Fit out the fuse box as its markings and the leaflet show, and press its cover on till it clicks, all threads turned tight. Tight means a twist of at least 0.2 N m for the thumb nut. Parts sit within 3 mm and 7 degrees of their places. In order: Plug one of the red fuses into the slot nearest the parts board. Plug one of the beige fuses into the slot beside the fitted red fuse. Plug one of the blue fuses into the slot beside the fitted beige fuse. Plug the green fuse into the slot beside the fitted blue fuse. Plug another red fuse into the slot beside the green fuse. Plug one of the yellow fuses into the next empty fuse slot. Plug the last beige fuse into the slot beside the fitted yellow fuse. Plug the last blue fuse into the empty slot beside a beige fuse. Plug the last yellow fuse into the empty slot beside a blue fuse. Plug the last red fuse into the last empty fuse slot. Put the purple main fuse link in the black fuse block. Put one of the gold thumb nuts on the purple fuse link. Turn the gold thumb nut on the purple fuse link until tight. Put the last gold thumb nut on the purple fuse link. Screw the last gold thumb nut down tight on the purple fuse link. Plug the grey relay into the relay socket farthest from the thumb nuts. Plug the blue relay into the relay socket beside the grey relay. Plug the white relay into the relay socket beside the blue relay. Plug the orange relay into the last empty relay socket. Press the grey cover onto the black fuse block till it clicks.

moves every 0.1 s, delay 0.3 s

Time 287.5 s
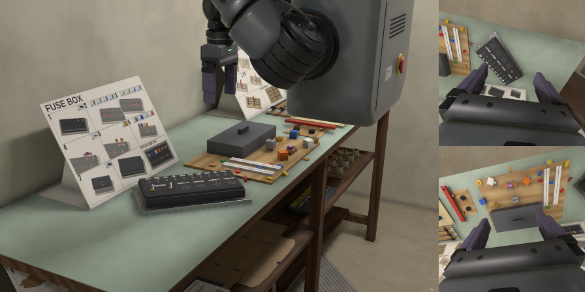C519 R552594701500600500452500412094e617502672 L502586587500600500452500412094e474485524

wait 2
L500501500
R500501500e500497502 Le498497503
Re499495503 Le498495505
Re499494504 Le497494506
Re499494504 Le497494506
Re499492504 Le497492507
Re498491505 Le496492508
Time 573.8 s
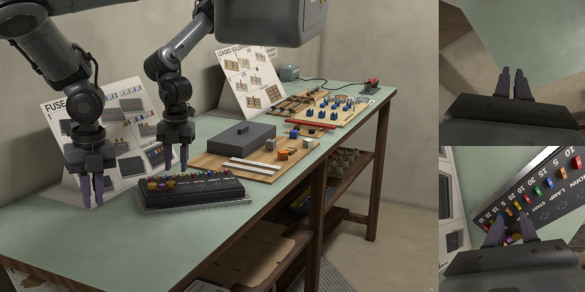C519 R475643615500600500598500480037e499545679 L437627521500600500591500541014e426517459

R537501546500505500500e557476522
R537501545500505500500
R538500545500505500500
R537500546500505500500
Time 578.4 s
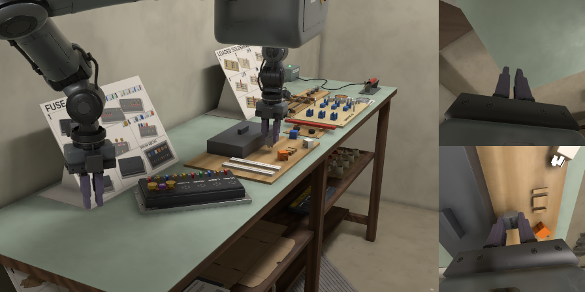C519 R544650699500600501590500457027e571510696 L437627521500600500591500541014e426517459

R479491446500471500500
R479491445499471500500
R479492445499471500500
R479492445500471500500
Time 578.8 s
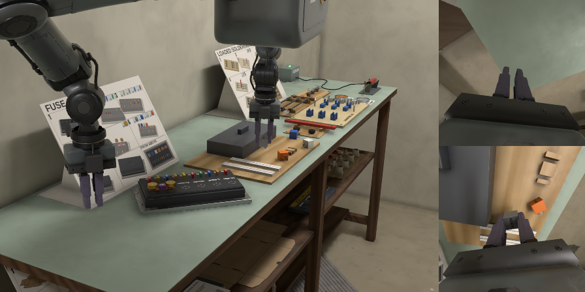C519 R537645678500600501600500494027e572509696 L437627521500600500591500541014e426517459

R479491445500471500500e469526505
R479491446500471500500e459529504
R478491448500472500500
R480492445500472499500
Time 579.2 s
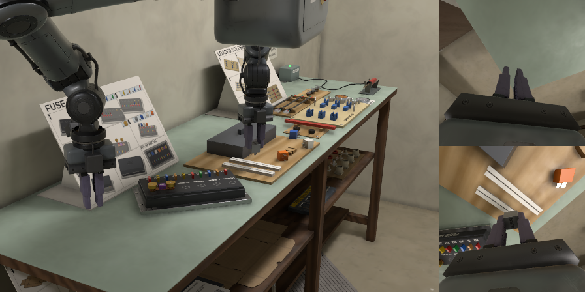C519 R528641654500600500593500538027e565517698 L437627521500600500591500541014e426517459

R480492445500471500500
R479492446500471500500e420543476
R479492446500471500500e412541463
R479492448500472500500e415533451
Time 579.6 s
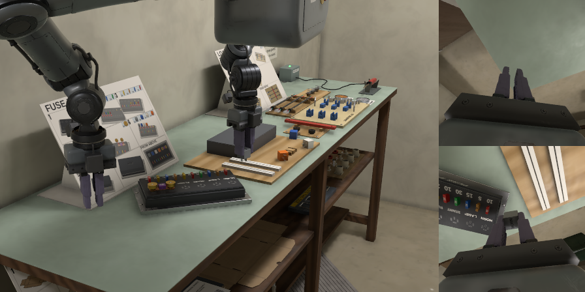C519 R519637630500600500567500574027e544532698 L437627521500600500591500541014e426517459

R481492449500474499500e420522444
R482492449501474499500e416505436
R481492449501473500500e416485429
R480492450500473500500e428471428
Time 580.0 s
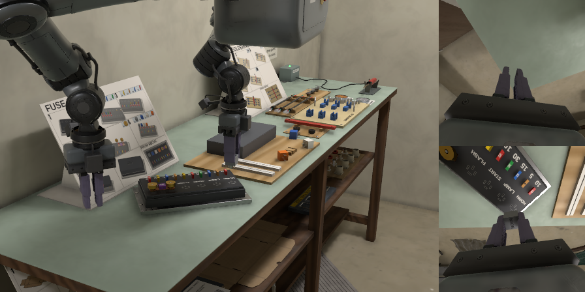C519 R510633606499600499530501595027e509549683 L437627521500600500591500541014e426517459

R483492453500474499500e443465432
R488494463500480499500e462469446
R492496475500488500500e478477463
R496498488499494500500e490486482
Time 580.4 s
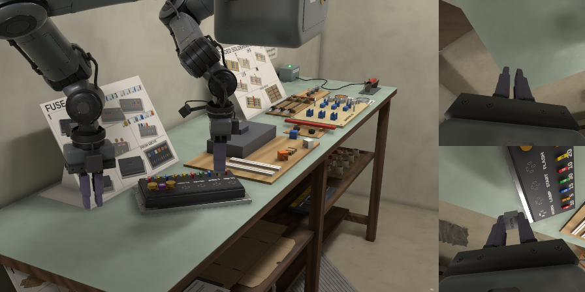C519 R501630582500600500485500599027e469541645 L437627521500600500591500541014e426517459

hold
hold
R500499500500500500500
hold
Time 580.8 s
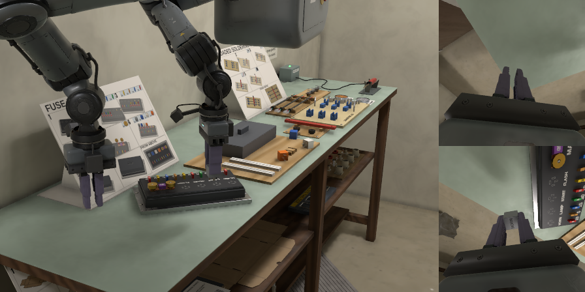C519 R498629575500600500473500596027e463534635 L437627521500600500591500541014e426517459

hold
B500494500
B500482500
B500466501
